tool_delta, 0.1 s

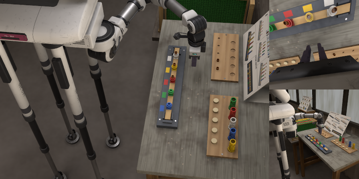R 174 1374 1243, -1 100 0, 16 0 99, 24. Base. Camera 2352, -6 78 62, 100 7 0

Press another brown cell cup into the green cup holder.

R457535502499499500500
